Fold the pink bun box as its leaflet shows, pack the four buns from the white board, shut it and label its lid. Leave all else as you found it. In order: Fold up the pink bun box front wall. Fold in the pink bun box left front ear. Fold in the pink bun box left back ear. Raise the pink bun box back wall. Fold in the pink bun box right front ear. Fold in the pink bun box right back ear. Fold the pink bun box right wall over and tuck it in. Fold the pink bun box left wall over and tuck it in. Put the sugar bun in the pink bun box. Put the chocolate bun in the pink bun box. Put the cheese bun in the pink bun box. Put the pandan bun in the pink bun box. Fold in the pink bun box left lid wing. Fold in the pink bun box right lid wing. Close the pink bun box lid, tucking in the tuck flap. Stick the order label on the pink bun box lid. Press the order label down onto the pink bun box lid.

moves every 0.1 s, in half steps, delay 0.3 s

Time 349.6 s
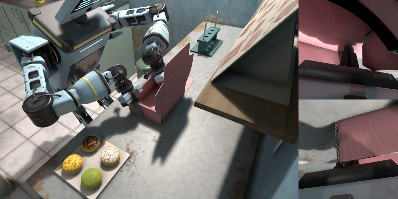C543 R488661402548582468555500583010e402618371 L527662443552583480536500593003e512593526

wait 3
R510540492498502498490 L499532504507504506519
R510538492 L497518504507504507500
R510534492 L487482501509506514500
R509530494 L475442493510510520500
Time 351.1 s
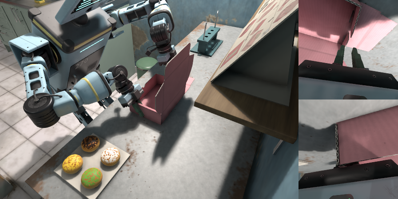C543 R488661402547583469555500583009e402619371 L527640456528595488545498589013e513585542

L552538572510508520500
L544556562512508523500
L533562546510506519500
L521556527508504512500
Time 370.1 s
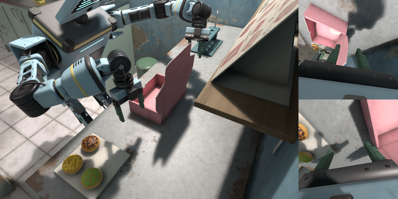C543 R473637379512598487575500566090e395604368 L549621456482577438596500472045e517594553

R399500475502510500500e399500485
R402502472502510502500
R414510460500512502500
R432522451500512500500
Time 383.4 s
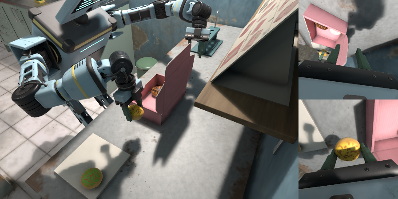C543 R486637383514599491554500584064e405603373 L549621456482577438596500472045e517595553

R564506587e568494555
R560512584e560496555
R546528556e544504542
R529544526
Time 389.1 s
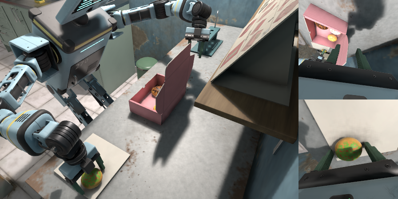C543 R445661326515599491554500584090e367614363 L549621456482577438596500472045e517594553

hold
hold
hold
hold
hold
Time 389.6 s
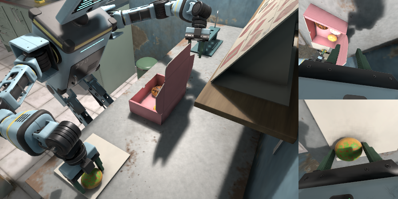C543 R445661326515599491554500584066e367614363 L549621456482577438596500472045e517594553

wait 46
R499468504
R500436508e500474500
R505416526e502468500
R511412543e506470501
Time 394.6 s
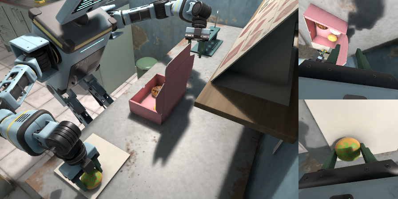C543 R445659327515599491554500584064e367613363 L549621456482577438596500472045e517594553

R525428566e514474501
R534452585
R539474598500500502500
R540488602
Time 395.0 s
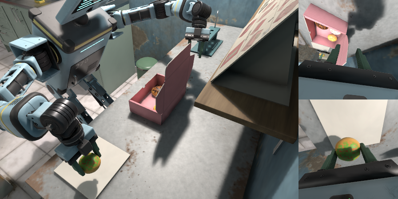C543 R448642336515598491554499584064e368607363 L549621456482577438596500472045e517595553

R540496602500500500500
R542496603
R542498603500500500500e550490506
R542498603e553488511
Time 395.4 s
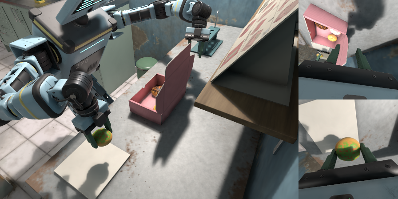C543 R456638357515598490554500584064e375606363 L549621456482577438596500472045e517595553

R542498603e559494512
R547498600e570492519
R549504600e577492524
R555496597
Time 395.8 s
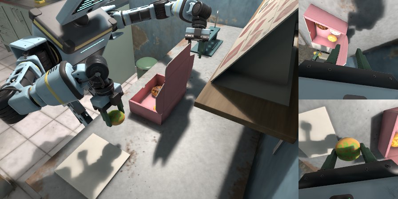C543 R466637380515598490554500584064e386604365 L549620456482576438596499472045e517594553

R556502595500500500500
R559502592
R563504591
R564512585e579494553
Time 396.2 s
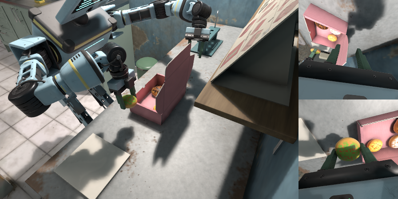C543 R477637401514598490554500584064e404602372 L549621456482577438596500472045e517594553

R549532557e552504537
R531544527
R515532507
hold
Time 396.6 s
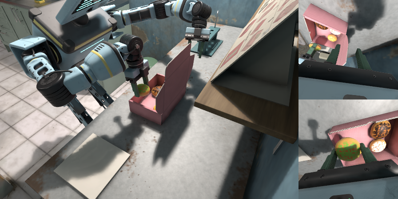C543 R490641418514599490554501584064e419602382 L549621456482577438596500472045e517595553

R500500500
hold
R500508500
R504544499
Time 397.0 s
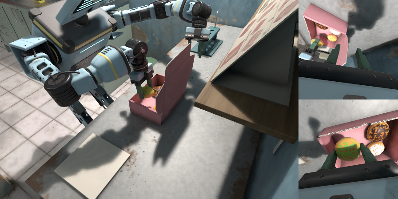C543 R492645419514598490554500584064e421604383 L549621456482577438596500472045e517594553

R506582499
R504586499
R500564500
R500534500
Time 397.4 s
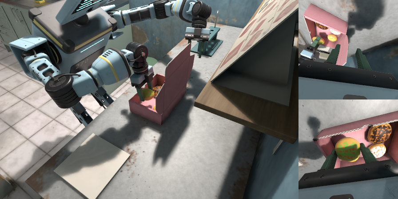C543 R493654419514598490554500584064e421609383 L549621456482577438596500472045e517594553

R500510500500500500521
hold
hold
R500500500
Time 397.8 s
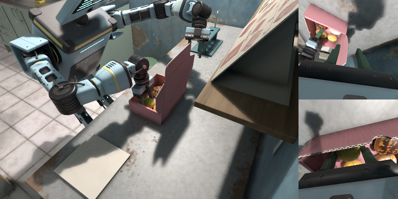C543 R493663419514598490554500584074e421614382 L549621456482577438596500472045e517594553

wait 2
R495480503500490498500e495484495
R493458505501480496500
R491440504502470492500
R490434500502466492500
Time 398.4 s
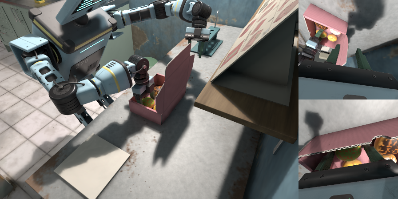C543 R493663419514598490553500585085e420613382 L549621456482577438596500472045e517595553

R482434488500464492500
R475436474500462492460
R473442464501462494500
R476448458501464494500e452478474
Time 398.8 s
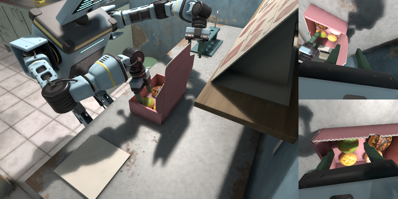C543 R491649419522598495533497594085e415608378 L549621456482577438596500472045e517595553

R484452450502464492500
R490454441500462492500
R497460436500462492500
R503460435502464492500
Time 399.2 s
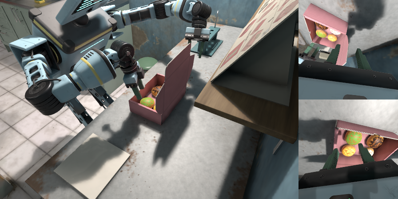C543 R485637411528596502506496600045e404604372 L549620456482577438596500472045e517594553

R511462437502464492500
R516464442500462492500
R522466445500462492500
R526466444500462492500
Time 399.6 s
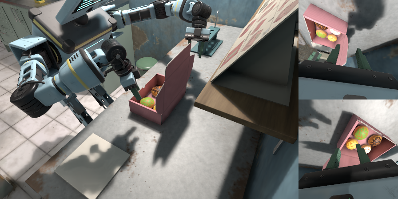C543 R485628397532594511478496597045e399603369 L549621456482577438596500472045e517594553

R533468441500464492500
R538470443500464492500
R536476452499470494500
R530484463499476496500
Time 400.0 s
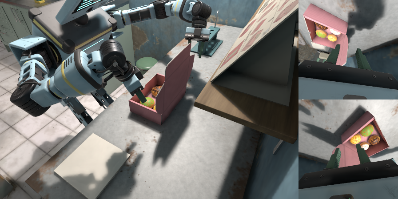C543 R490620385533592521451498587045e403601372 L549621456482577438596500472045e517594553

R517492479499486496500
R506498493
hold
hold
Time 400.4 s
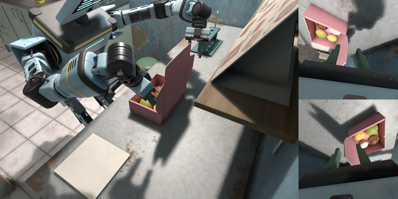C543 R497616375531591528434500575045e411598377 L549621456482577438596500472045e517594553

R514506509502502502500 L492506478502500502500
R529514518503502505500 L483512456
R535518530 L476518448502500502500
R530516533e521500517 L478518457
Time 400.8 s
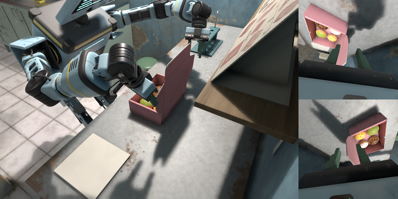C543 R497616375532591528434500575045e412598377 L549621456482577438596500472045e517594551

R517508524e509498508 L485510474
R506502509
hold
R500500500500498500460 L500498500500500500460
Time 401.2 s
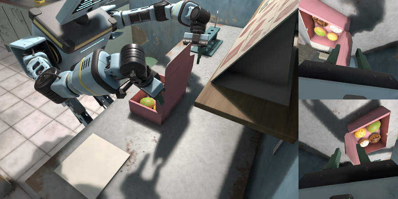C543 R504619381530591529434498575045e417598381 L544624446480577439596502472045e516595545

R500500500500498500460 L500500500500500500460
R500500500500500500462 L500500500500500500461
hold
hold
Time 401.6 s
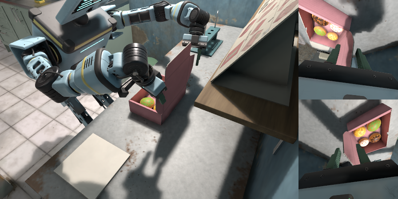C543 R504619382530591529434498575031e417598381 L544624445480577439596502472031e516595545

R498500498
hold
hold
R491500506498516500500 L491500506500484498500
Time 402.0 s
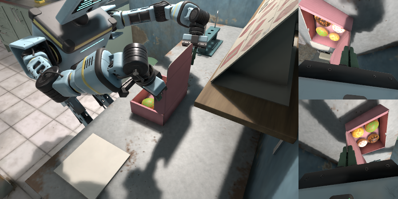C543 R504619382530591529434498575002e417598381 L544624445480577439596502471002e516596545

R483500515498532498500 L480502508500468498500
R482502517498538498500 L476502509500462498500
R487502514498538498500 L480502506500464498500
R491502512498538498500 L483504503500464498500e492470527
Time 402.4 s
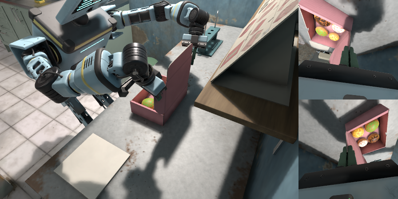C543 R503619383533591526440499580002e413600377 L542624446486577437598501479002e517594551

R493502513498538498500 L485504501500462498500e490464520
R493502513498536498500 L484504501500462498500e487460512
R493504513498536498500e484492490 L484504499498464498500
R495504513498538498500 L484506499498464498500
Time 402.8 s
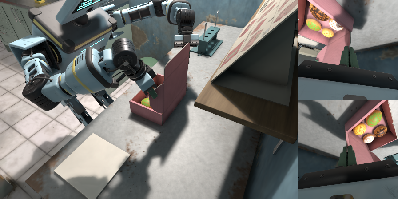C543 R500619386541590514464502593002e407601374 L538624447505575435600498506002e515589558

R495504513499538496500 L484506497498464498500
R495504513499536496500 L484506497498464498500
R495504513499536496500 L484506497498464500500e496486479
R495506513499538496500 L485506495496462499500e501500474
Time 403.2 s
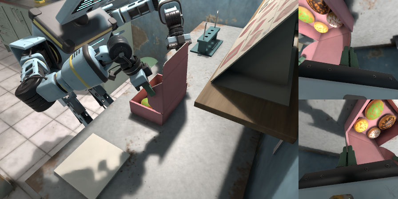C543 R499620389547588501491503600002e404600372 L535624447525573437594496533002e512581559

R497506514499538494500 L485508495496462497500
R497506514499536494500 L485508495495464497500
R497506514500536492500 L487508493494464499500
R497506514500538492500 L487508493494464499500
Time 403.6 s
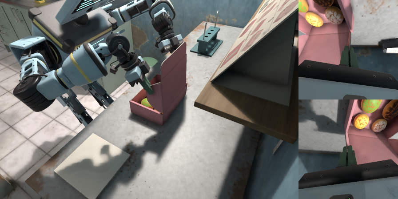C543 R498620392550586487519504598002e404599372 L531625446544569443582496558002e512579554

R499506514500538492500 L487508493494464499500
R499506514500536490500 L487508493492462498500e489490445
R498508512500534488500 L487510493491464496500e488490449
R489514512494522480500 L485516501489478485500
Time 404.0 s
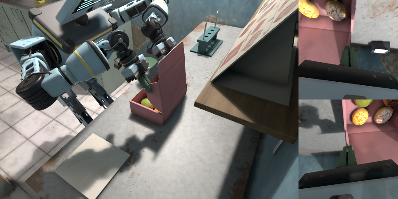C543 R497621396550582473545502590002e407598374 L528626444560564452563498577002e511577545

R479522514485508474500e480510486 L484522509484492476500
R475526513481500472500 L485526515483500472500
R477526512481498474500 L487526514485502472500
R480526510481496476500 L489526512489502473500e506522483
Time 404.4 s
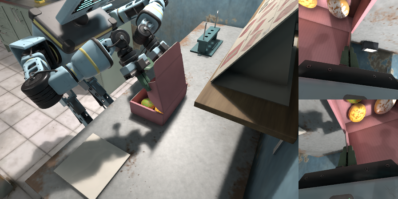C543 R496623399554574461561497579002e406600373 L525628444574554459547503588002e510577537

R480526506480494479500 L491526512489504473500e504520482
R483524505479492481500 L493526513493506474500e503518484
R485522503481492484500 L496522511495508476500
R489514502489494492500 L498516508499504485500
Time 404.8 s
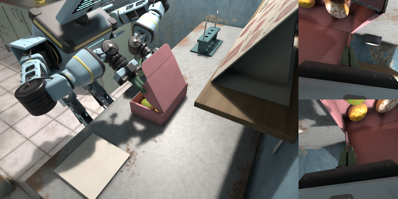C543 R491628402569555453558497582002e401605370 L521632446581531451551503586002e511582534

hold
hold
hold
R493496503502502500520
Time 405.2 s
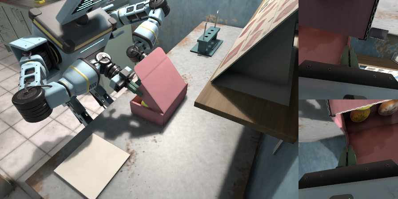C543 R488632403577541452552502585002e398609369 L520636448582516445556499583002e512585533

R484492509501502504500
R465482521499496516500
R452476527494492527500e492456498
R458472514493488533500
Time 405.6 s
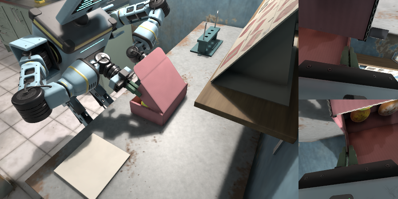C543 R487631403576542451553502585021e398608369 L520636448582516445556499583002e512585533

R475470495493486535500
R486472479493484535500
R490472471491482533500
R492470470492480531500
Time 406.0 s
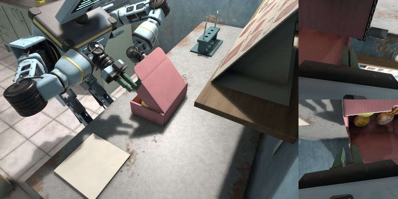C543 R478625406569557455543517588022e395599369 L520636448582516445556499583002e512585533

R494468472492478529500
R499466477492478529500
R504466482492478529540
R510460490492476527500
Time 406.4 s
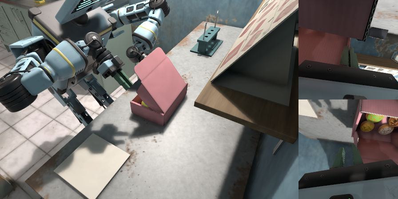C543 R476619400561569461524530592022e389593368 L520636448582516445556499583002e512585533

R516454493492474527500
R519450498492474527500e524460521
R520450500493474525500
R522454504493474525500
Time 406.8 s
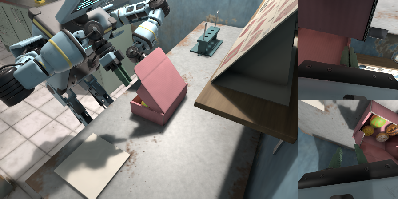C543 R478610397552579467500538592051e391587370 L520636448582516445556499583002e512585533

R523464507493472523500
R525478509494470521500
R526488514496470522500
R530496521496470522500
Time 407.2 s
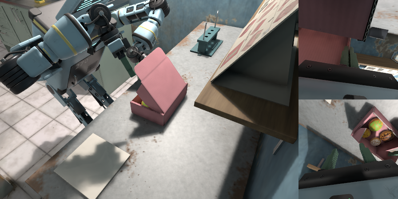C543 R483600398542586472475541588062e398580375 L520636448582516445556499583002e512585533

R533502529496468520500
R538506534496468518500
R543504540496468518500
R548506547496468518500
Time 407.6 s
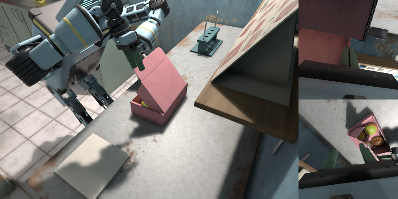C543 R489599402534592479449537578062e407578381 L520636448582516445556499583002e512585533

R551510551496470518500e558488557
R549514551497472516500
R539514547500474512500
R511524535500484508500
